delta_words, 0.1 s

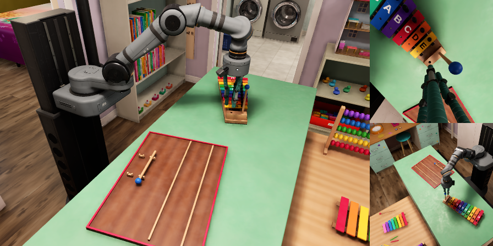R 202 562 942, 1 100 0, 100 -1 -9, 22. Base. Camera 665, 1 58 81, 100 -2 0

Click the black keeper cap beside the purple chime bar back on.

R right 0 tipaway 0 B500504500
